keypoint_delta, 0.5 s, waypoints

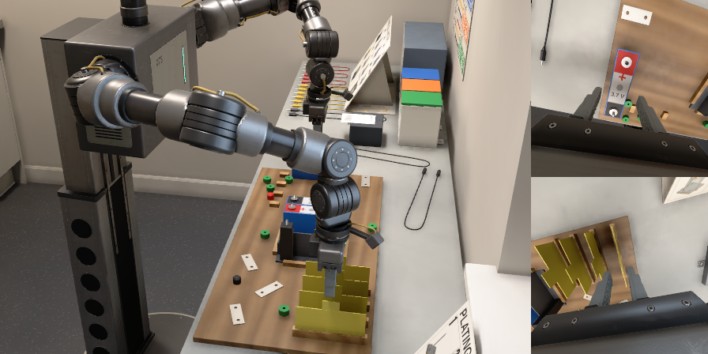R 127 851 1106, 0 100 0, -19 0 -98, 28. L 150 858 1830, 0 100 0, -16 0 -99, 62. Base. Camera 1009, 0 48 88, 100 1 0

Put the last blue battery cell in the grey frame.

R501500500499500500499500500 L499533501502499499502500499 B500500500
